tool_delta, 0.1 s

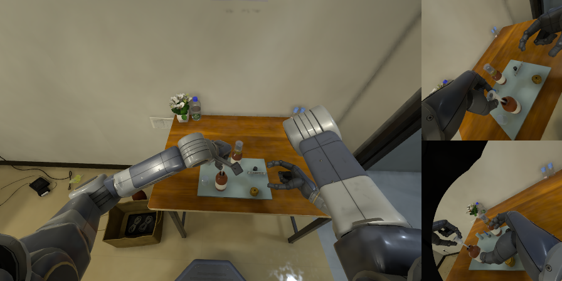R 216 519 308, -94 26 21, 21 0 98, 68, tips 15 5 124, 24 88 126, 6 89 125, -10 40 66, -21 39 60. L 42 508 343, 3 100 3, -53 5 -85, 3, tips 15 -35 124, 15 -62 125, 7 -45 63, -10 -43 56, -22 -42 51. Base. Camera 692, 0 74 67, 100 0 0

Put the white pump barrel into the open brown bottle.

R500500500500500500501t500499500i500499500m500500500r500500500l500499500 L500501527500500500497t502489496i502510497m500500500r500500500l501500500 B500500500
